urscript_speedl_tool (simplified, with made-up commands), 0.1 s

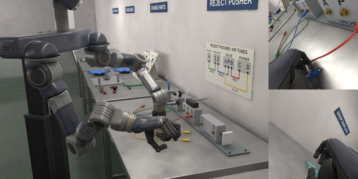R 101 403 838, 57 79 -22, 81 -58 2, 14, tips 17 26 106, 17 67 107, 6 44 75, -10 40 66, -22 39 59. L 132 631 1564, -1 100 0, -5 0 -100, 11, tips 17 -29 107, 18 -65 108, 6 -43 74, -10 -40 66, -21 -39 60. Base. Camera 631, -1 25 97, 100 4 0

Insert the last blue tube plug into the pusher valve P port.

right: speedl(in_tool([0.000, 0.000, 0.000, 0.00, 0.00, 0.00]), a=5)
right: rq_move(217)
right: set_thumb([0.000, 0.000, 0.000])
right: set_index([0.000, 0.000, 0.000])
right: set_middle([0.000, 0.000, 0.000])
right: set_ring([0.000, 0.000, 0.000])
right: set_little([0.000, 0.000, 0.000])
left: speedl(in_tool([0.000, -0.002, 0.014, 0.00, 0.00, 0.00]), a=5)
left: rq_move(227)
left: set_thumb([0.000, 0.000, 0.000])
left: set_index([0.000, 0.000, 0.000])
left: set_middle([0.000, 0.000, 0.000])
left: set_ring([0.000, 0.000, 0.000])
left: set_little([0.000, 0.000, 0.000])
set_base([0.000, 0.000, 0.00])
